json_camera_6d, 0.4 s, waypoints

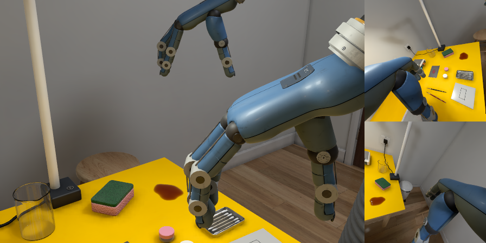R 41 -149 1053, 0 93 36, -99 -5 13, 154, tips 26 -17 196, 37 167 199, 7 168 200, -22 168 194. L 117 111 526, 0 93 36, 99 5 -14, 135, tips 27 6 198, 37 -154 200, 7 -156 200, -22 -157 194. Camera 491, 0 -93 -36
{"right": {"position": [0.041, -0.149, 1.053], "rotation": [-0.136, 0.357, -0.924, -0.991, -0.047, 0.128], "gripper": 0.154, "thumb": [0.026, -0.017, 0.196], "index": [0.037, 0.167, 0.199], "middle": [0.007, 0.168, 0.200], "ring": [-0.022, 0.168, 0.194]}, "left": {"position": [0.117, 0.111, 0.526], "rotation": [0.146, -0.358, 0.922, 0.989, 0.049, -0.138], "gripper": 0.135, "thumb": [0.027, 0.006, 0.198], "index": [0.037, -0.154, 0.200], "middle": [0.007, -0.156, 0.200], "ring": [-0.022, -0.157, 0.194]}}

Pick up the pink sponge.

{"right": {"position": [0.040, -0.149, 1.053], "rotation": [-0.136, 0.355, -0.925, -0.991, -0.047, 0.128], "gripper": 0.154, "thumb": [0.026, -0.017, 0.196], "index": [0.037, 0.167, 0.199], "middle": [0.007, 0.168, 0.200], "ring": [-0.022, 0.168, 0.194]}, "left": {"position": [0.046, 0.096, 0.608], "rotation": [0.135, -0.354, 0.925, 0.991, 0.048, -0.127], "gripper": 0.100, "thumb": [0.027, -0.014, 0.198], "index": [0.037, -0.134, 0.200], "middle": [0.007, -0.137, 0.199], "ring": [-0.022, -0.137, 0.194]}}
